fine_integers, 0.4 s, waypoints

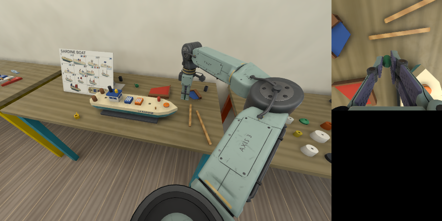R 807 21 912, 0 0 -100, -99 10 0, 16. Base. Head 12 44. Camera 236 17 1333, 70 15 -70, 21 -98 0
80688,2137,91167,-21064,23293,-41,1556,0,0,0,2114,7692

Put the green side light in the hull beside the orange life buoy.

80714,2177,91109,-21082,23308,-47,44,-2117,-2238,-9,2115,7696
